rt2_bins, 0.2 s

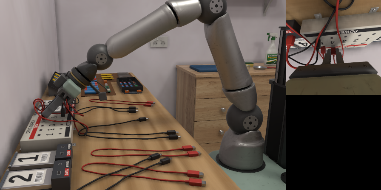R 670 5 70, 71 2 -70, -2 100 1, 15. Camera 538 867 335, -17 -95 -25, -99 17 0

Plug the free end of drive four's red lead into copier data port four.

0 128 128 120 128 129 128 255
